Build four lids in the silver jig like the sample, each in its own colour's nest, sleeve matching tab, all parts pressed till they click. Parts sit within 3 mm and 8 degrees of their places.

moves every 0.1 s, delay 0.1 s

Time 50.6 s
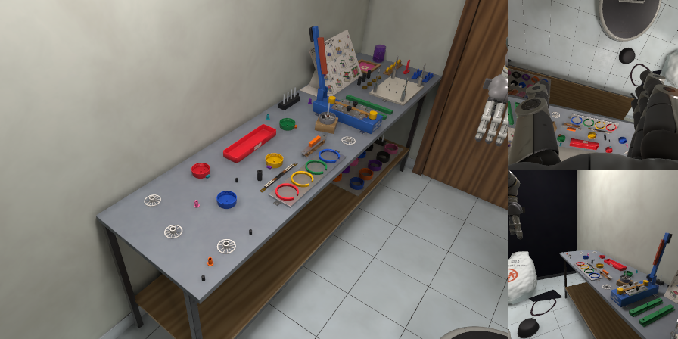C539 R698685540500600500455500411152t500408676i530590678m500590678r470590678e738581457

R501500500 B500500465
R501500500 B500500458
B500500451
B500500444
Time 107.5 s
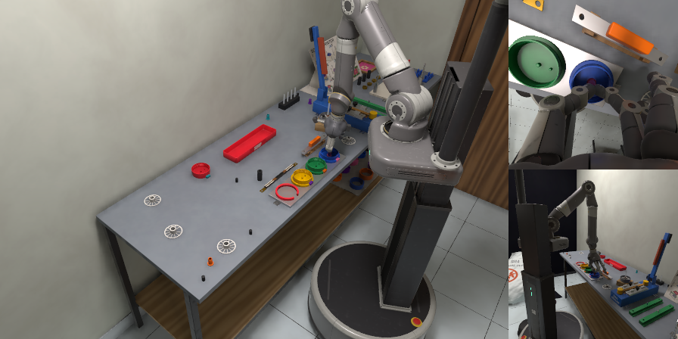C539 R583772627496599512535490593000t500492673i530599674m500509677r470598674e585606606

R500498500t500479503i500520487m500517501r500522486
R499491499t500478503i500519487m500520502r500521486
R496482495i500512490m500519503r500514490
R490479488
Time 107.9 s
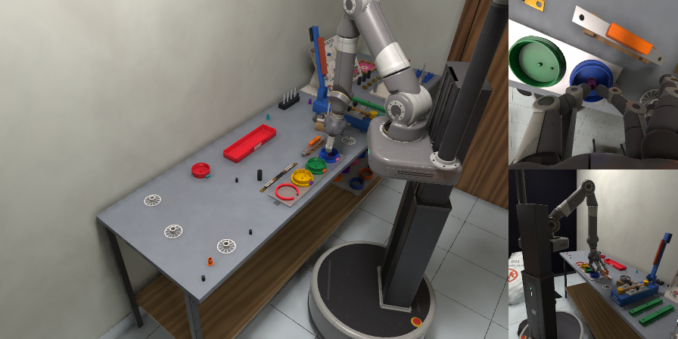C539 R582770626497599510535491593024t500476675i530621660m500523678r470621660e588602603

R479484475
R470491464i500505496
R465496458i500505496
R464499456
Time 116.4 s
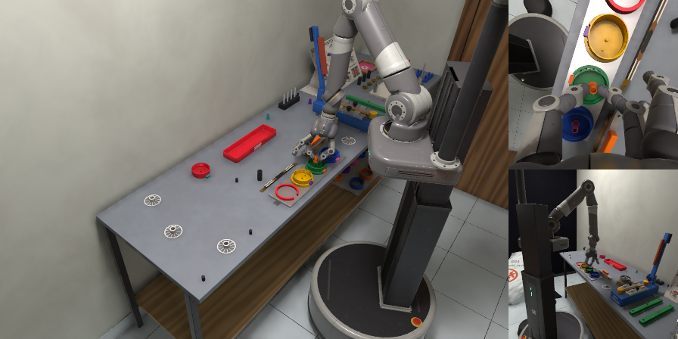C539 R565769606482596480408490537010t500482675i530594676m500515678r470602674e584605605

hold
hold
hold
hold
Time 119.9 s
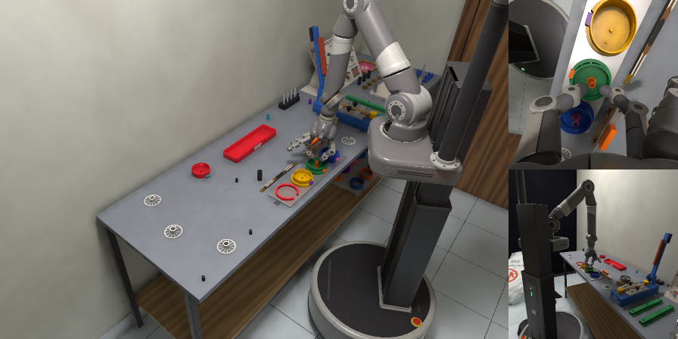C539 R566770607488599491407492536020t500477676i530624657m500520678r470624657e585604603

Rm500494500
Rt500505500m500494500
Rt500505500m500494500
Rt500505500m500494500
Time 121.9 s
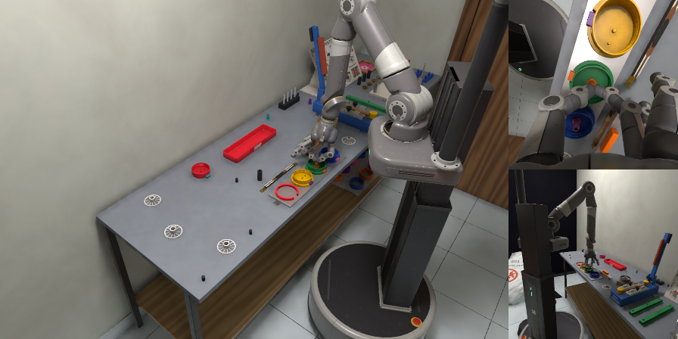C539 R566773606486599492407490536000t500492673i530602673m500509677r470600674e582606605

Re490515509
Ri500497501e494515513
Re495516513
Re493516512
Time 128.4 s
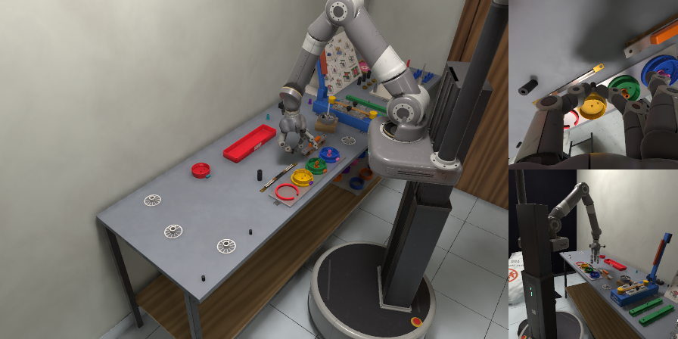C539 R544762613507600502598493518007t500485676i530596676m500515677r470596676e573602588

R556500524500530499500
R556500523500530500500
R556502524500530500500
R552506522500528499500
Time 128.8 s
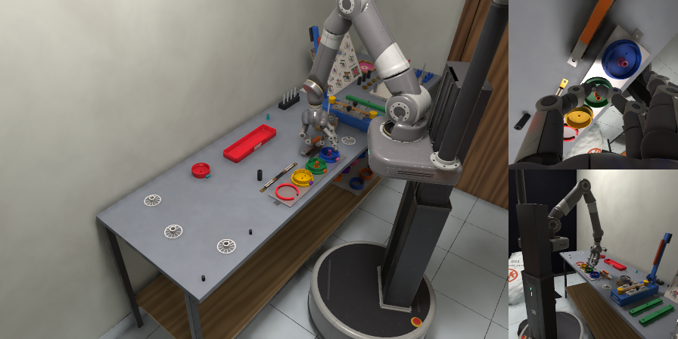C539 R569762623506600498596493471007t500485676i530595676m500515677r470595676e584600597

R545511519500525499500
R531517512500520500500
R515520506500514500500
R504515502500507499500
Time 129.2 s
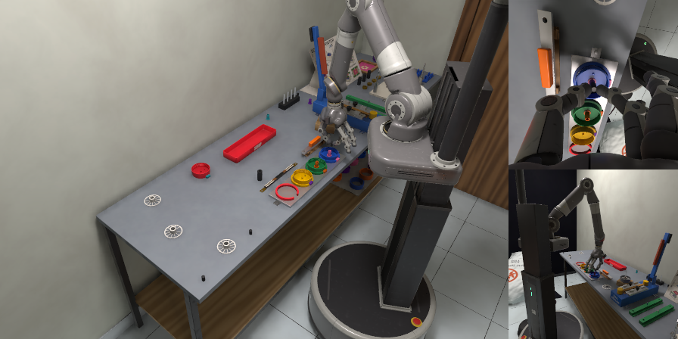C539 R586768631505600495580493440007t500485676i530595676m500515677r470595676e589605608

hold
R499500500501500500500
hold
R500500500
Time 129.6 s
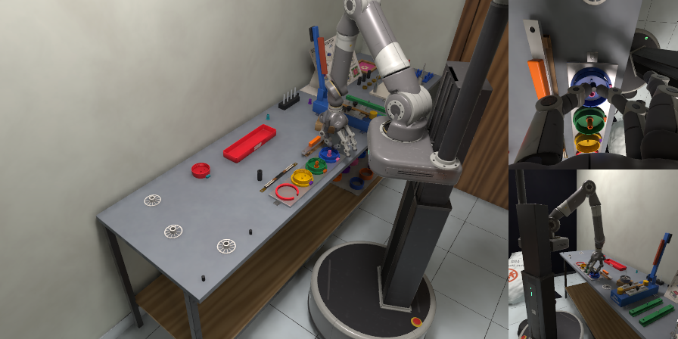C539 R586770631506600496577493437007t500485676i530595676m500515677r470595676e588606608

hold
hold
hold
R499507500
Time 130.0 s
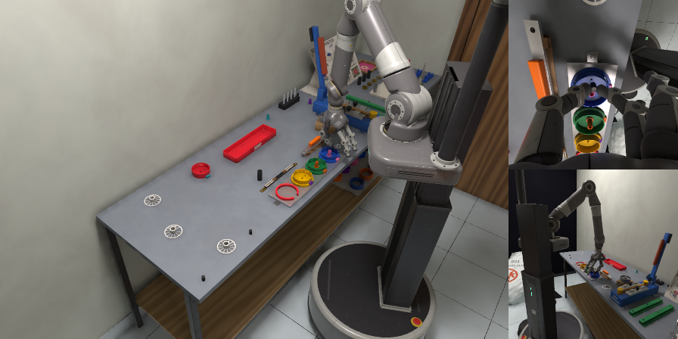C539 R586770631506600496577493437007t500485676i530595676m500515677r470595676e588606608

R497513500499500499500
R498511500
R499507500
R500505500
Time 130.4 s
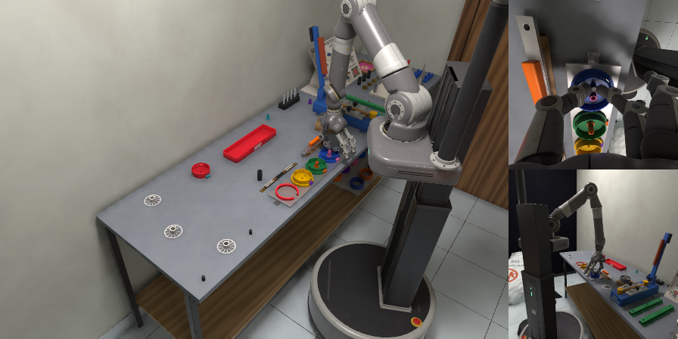C539 R586775631507600495577491437007t500485676i530595676m500515677r470595676e585610611

R500504500
hold
hold
Rt500504498m500494498
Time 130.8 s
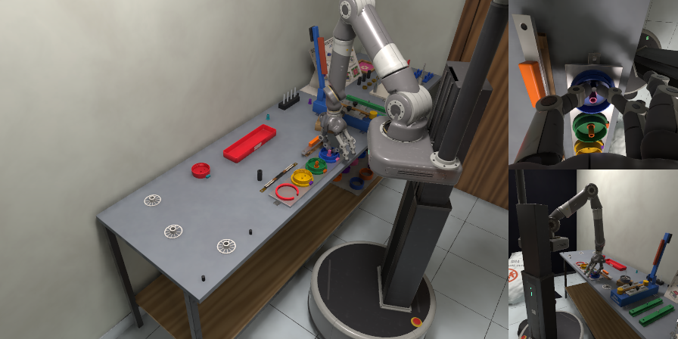C539 R586776631507600495577492437007t500485676i530595676m500515677r470595676e585611612

Rt500503499i500505498m500497500r500505498
Rt500502499m500498499
Rt500501500i500501499m500499500r500501499
R500501500t500499500i500497501m500500499r500497501
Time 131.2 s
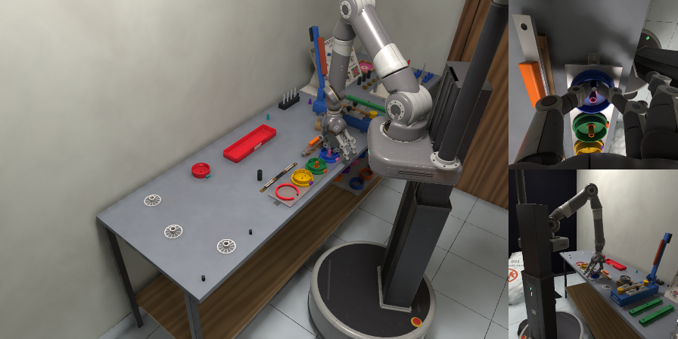C539 R586776631507600495577492437008t500485676i530599674m500517678r470599674e585611612

Rt500498500m500501499
Rt500498500
R500500500
R500499500
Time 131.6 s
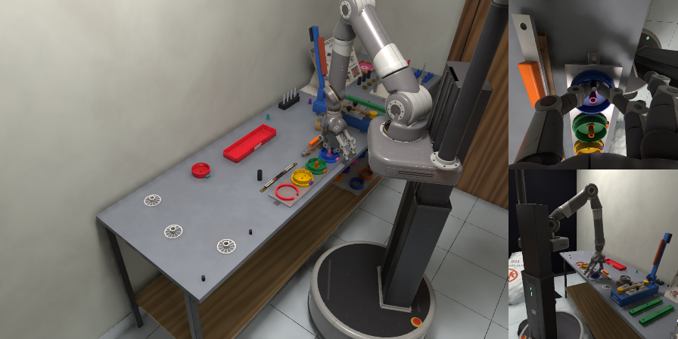C539 R586776631507600495577492437010t500485675i530596675m500517677r470596675e585611612

R500497500t500498500
R500494500
R501491500t500498500
R501490499t500497500i500512494m500499500r500512494e505492495
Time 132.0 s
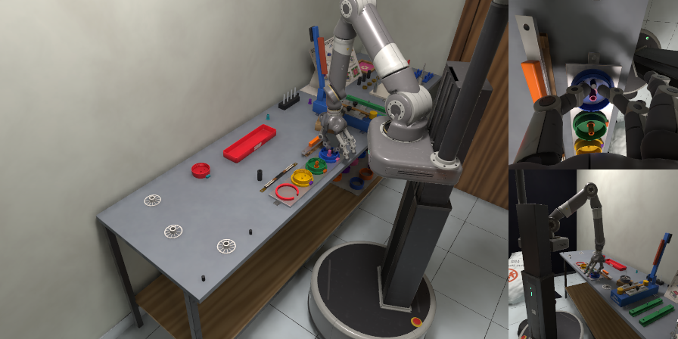C539 R586774631506600495577492437012t500483675i530596675m500518677r470596675e586609610

R501494499i500520489m500499501r500520489e504495497
Ri500520488m500500501r500520488e501499499
R500500500i500516489r500516489
Ri500511491r500511491
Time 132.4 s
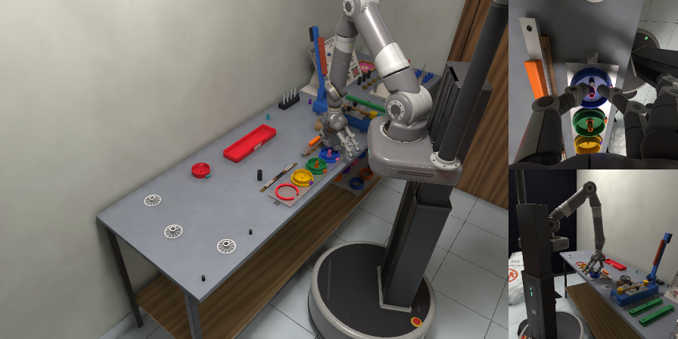C539 R586772631507600495577492437014t500480675i530617664m500517678r470617664e587608610

Rt500503500i500508493m500496500r500508493
Rt500504500m500495500
R500501500
Rt500504500m500495500
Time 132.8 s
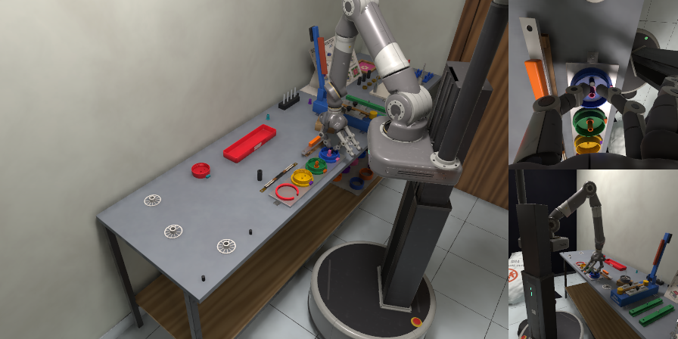C539 R586772631507600495577492437007t500483675i530621660m500513678r470621660e587608610

Rt500504500m500495500
Rt500504500m500495500
R500501500t500504501m500496500
R499503500t500504501m500497500
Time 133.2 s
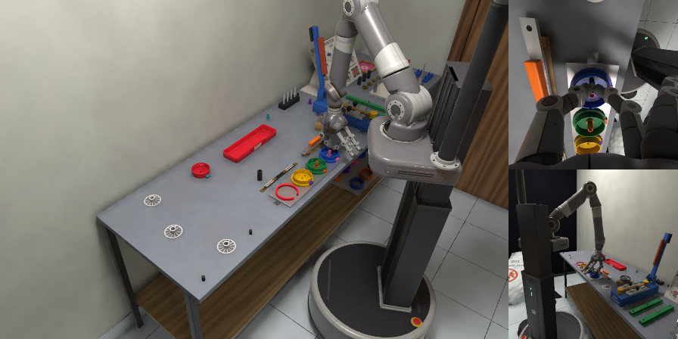C539 R586772631507600495577492437000t500487675i530621660m500509678r470621660e587608610

R499506500t500502500m500499500
R500509499t500508496i500502498m500486494r500502498
R501510498t500504498i500495504m500492497r500494504
R501513498t500505498i500497503m500490496r500497503
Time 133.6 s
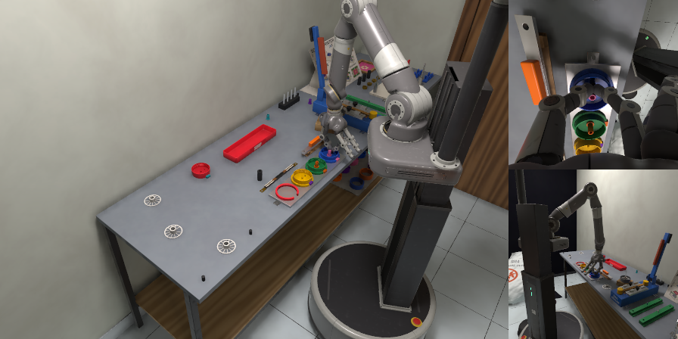C539 R586775631506600495577492437000t500489675i530619662m500508678r470619662e586610611

R501515498i500499500r500500499
R501515498i500504497r500505496
R502515498i500503497m500490498r500506495
Ri500499500
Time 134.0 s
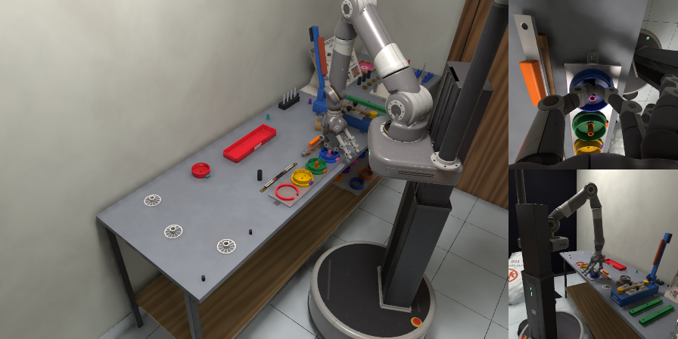C539 R586775631506600496577492437000t500489675i530620661m500509677r470615665e586610612

Ri500500499
hold
hold
R501509499t500502499i500504497m500495499r500502498
R501504500t500500499i500500501m500499500r500501500
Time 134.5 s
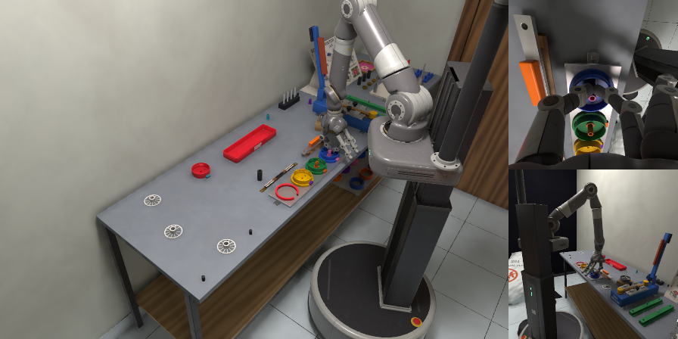C539 R586775631506600496577492437000t500489675i530614666m500509677r470616664e586610611

R500497500t500498500m500501500
R499490499t500497500m500503500r500501499
R495482494499497500500t500493500i500503498m500507500r500503498
R490479486499493500500t500485501i500507495m500516501r500505496
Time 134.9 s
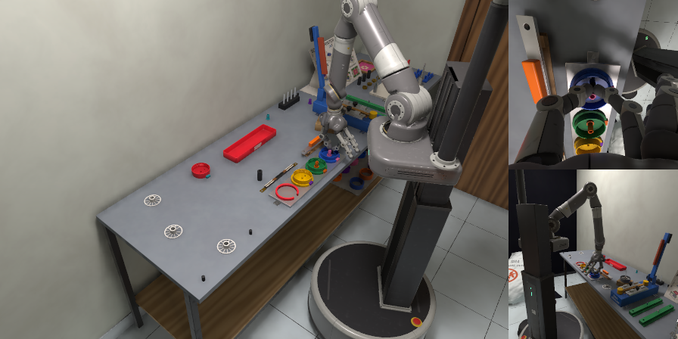C539 R585772630507600495578492437001t500487675i530613666m500510677r470616664e586606607

R479484473499488500500t500486501i500509493m500515501r500506495e494484477
R469491461499483501500t500489501i500507494r500506495
R463496454499480501500i500505495
R462499451498479501500i500503497m500502500
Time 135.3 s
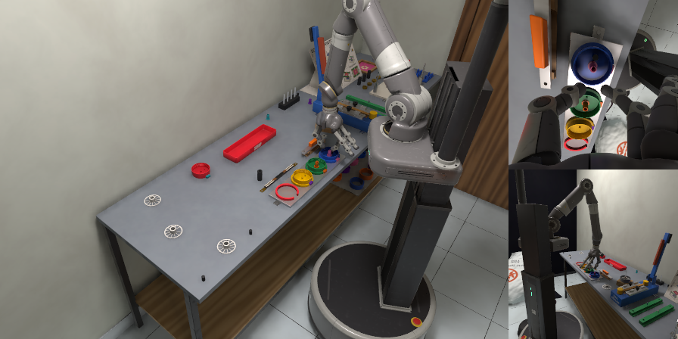C539 R575766616507600495589492455029t500473676i530622660m500525678r470623659e581601596

R462500450497478501500i500502498r500501499
R462500452498478501500t500499500
R462500452498479501500i500501499
R462500451497479500500
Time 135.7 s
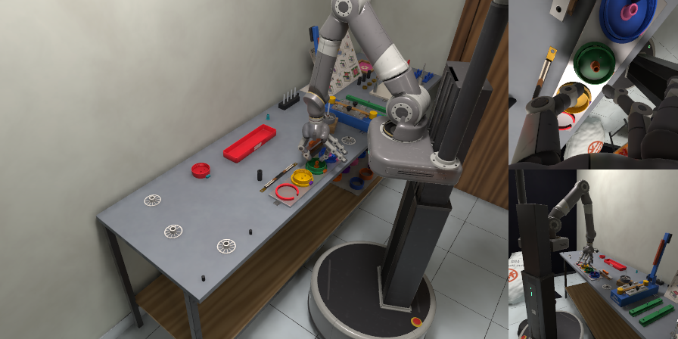C539 R558765594508600495599492488032t500471676i530624657m500527678r470623658e570601581

R462501451497479500500r500502498e482504473
R462501451498479501500e483505474
R462500451498479500500e483506473
R462500451497479500500
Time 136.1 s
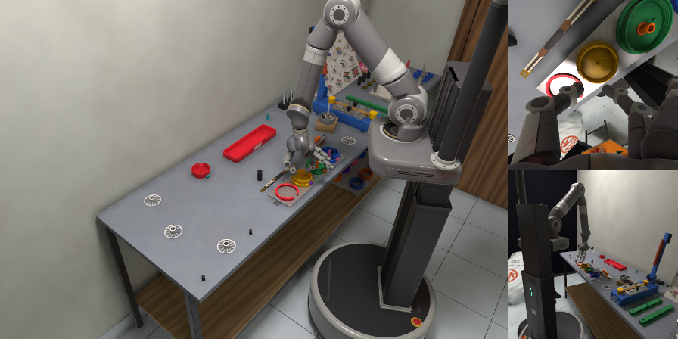C539 R541766572510599494597492521033t500471676i530624657m500527678r470623659e562603568

R461500451497479500500
R462500452498479500500
R462500451498479500500
R462501451498479499500r500503497
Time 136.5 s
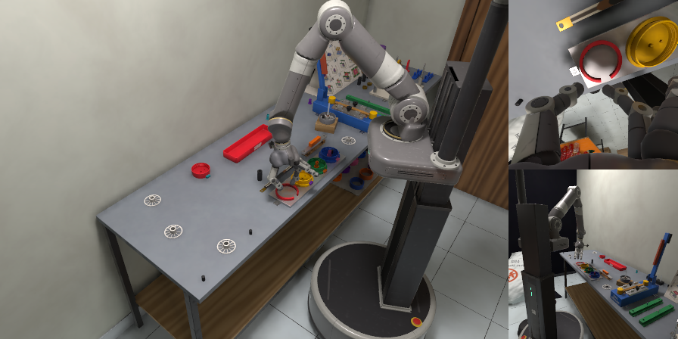C539 R524765550513599495585492552033t500471676i530624657m500527678r470623659e555608555

R461501452498479499500e484518481
R462500451498479499500
R462501452498480500500
R463504452498480500500
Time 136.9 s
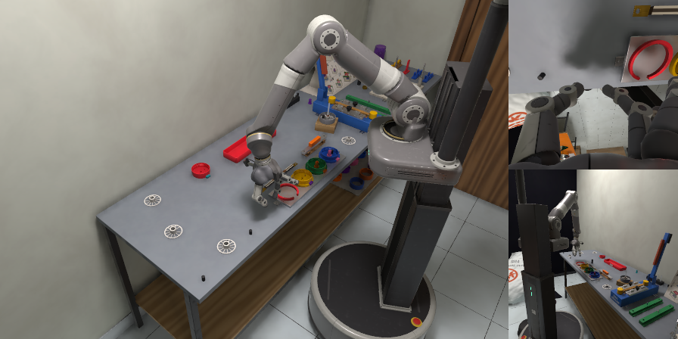C539 R507766528517599497563492577033t500471676i530624657m500527678r470622659e547617545

R466509456498481499500
R471515464499483499500
R483520478499487500500
R494521491499492500500e490521498
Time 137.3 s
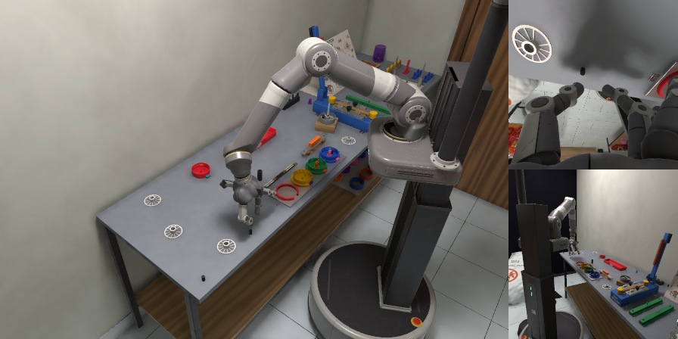C539 R493771510519598501539492592033t500471676i530624657m500527678r470622659e540631536

R499513499
hold
R500500501500500501500
hold
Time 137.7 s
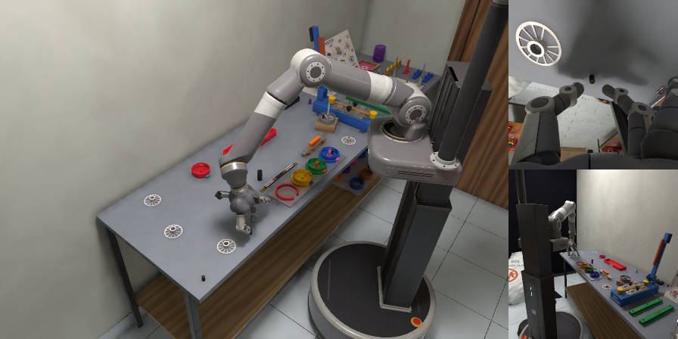C539 R492775509519598501534492594033t500471676i530624657m500527678r470622659e539634537

hold
hold
hold
R500507500t500505500m500496500r500502498
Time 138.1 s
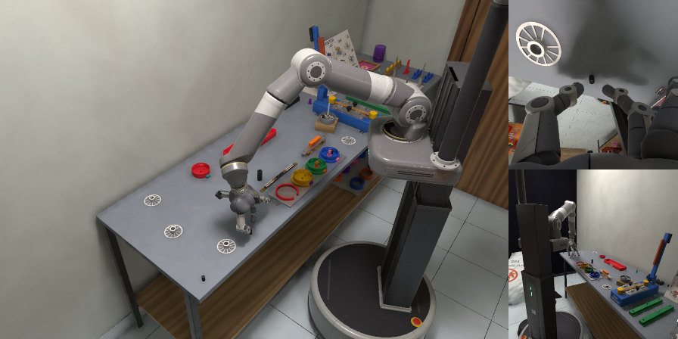C539 R492775509519598501534492594033t500471676i530624657m500527678r470622659e539634537

R500513501m500495500
R500514501t500505500
R500511500t500505500m500495500r500503497
R501507500t500505500m500495500
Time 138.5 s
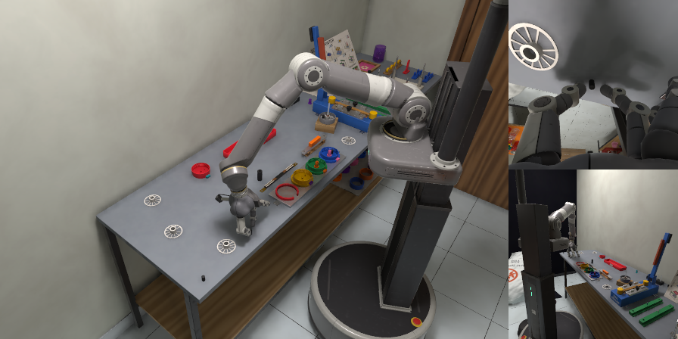C539 R492781509519598501534492594023t500476676i530624657m500522678r470621660e537638536

Rt500505500m500495500
R499500500t500505500m500495500
Rt500505500m500495500
Rt500505500m500495500
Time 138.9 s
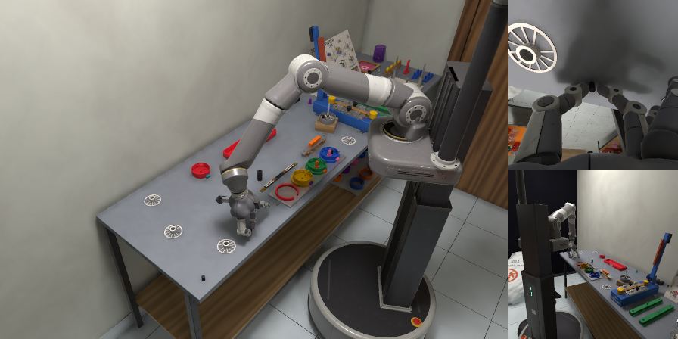C539 R492782509519598501534492594011t500481676i530624657m500516678r470621660e537638536

Rt500505500m500495500
R501498500t500501499m500498499
R501490500500499500500t500504498i500497503m500493497r500502498
R501480501500498500500t500506497i500493506m500489495r500497502
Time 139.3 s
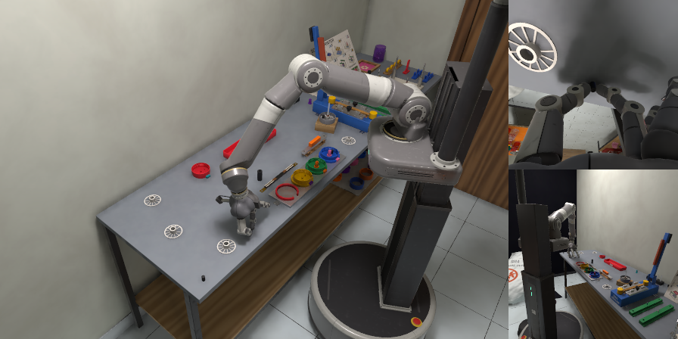C539 R492780509519598501534492594008t500483676i530624657m500514678r470621661e538637536

R507472510500494500500i500493506r500493505
R516469521500489500500t500507497i500492506r500493506
R526476534500486500500i500492506r500496503
R533487542500485499500i500492506r500498501e514472526
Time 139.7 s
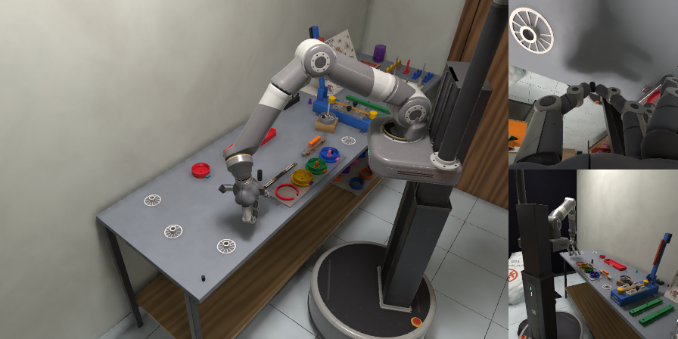C539 R499768518517598504519493598007t500484675i530615665m500514678r470611668e544623541

R535495546500485499500t500506498i500492505
R535498547500484499500i500492505r500497502
R537500547500484499500i500492505r500495503
R537500547500485499500i500492505r500494503
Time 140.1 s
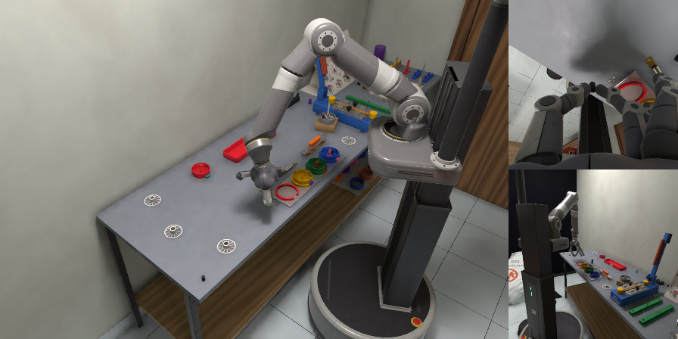C539 R515767539517598508495493600007t500484676i530606671m500514678r470608670e550613552

R536500547501485500500i500492504r500496502
R536500547501485500500r500496502e515486520
R537500547500484499500r500495502
R536500547500484499500i500496501
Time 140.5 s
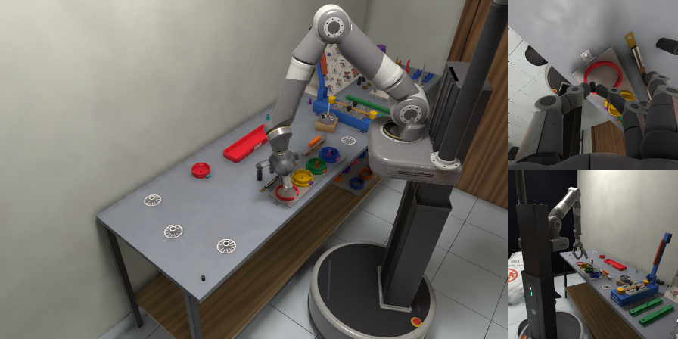C539 R531767560514598511471493595007t500484676i530598675m500514678r470601674e557607562

R536499547501485500500r500496502
R536499546501485500500r500496502
R536500547501485500500
R537500548501485499500
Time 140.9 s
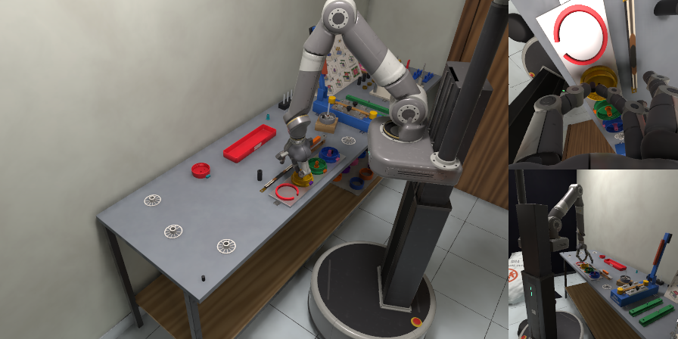C539 R547767582511598515449493585007t500484676i530594676m500514678r470596676e563603568

R536500547500485499500
R535501545500485500500
R533502542501486500500
R529503537501488500500
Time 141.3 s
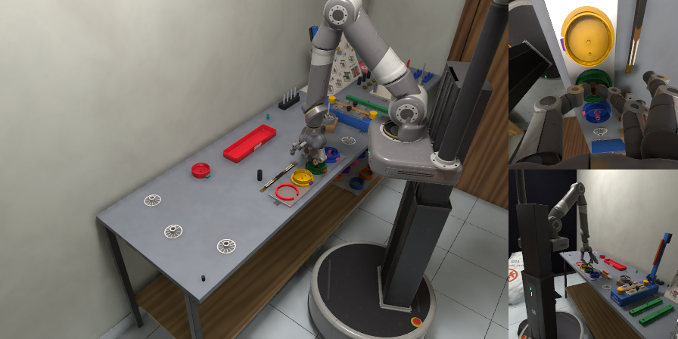C539 R563767602507598516430493571007t500484676i530594676m500514678r470595676e565602573

R520507526501491500500e477516484
R511510516501494499500e471521478
R504506507e481515484
R500502502501500500500e493505492
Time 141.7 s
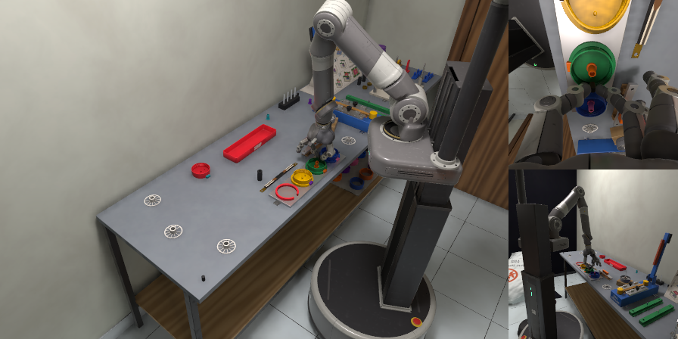C539 R569770610506598517423494564007t500484676i530594676m500514678r470595676e557608569

Re498501496
hold
hold
hold
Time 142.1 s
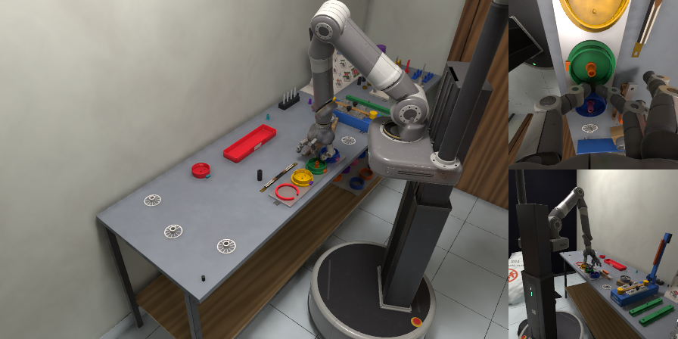C539 R569771610506598518424493564007t500484676i530594676m500514678r470595676e556609567

hold
R500502499
R500505497
R500507497501500500500
